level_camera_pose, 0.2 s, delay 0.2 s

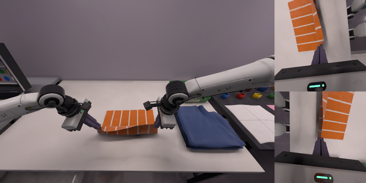R 103 445 256, -9 99 14, 1 -14 99, 2. L -210 450 252, 24 96 13, -1 14 -99, 1. Base. Head 0 40. Camera 1375, 0 64 77, 100 0 0
R526611314491599514501486599002 L447612313524596513499514401001 B500500500 E500500

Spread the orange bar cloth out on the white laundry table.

R525610325491599514501486599000 L448611323524596514499514401000
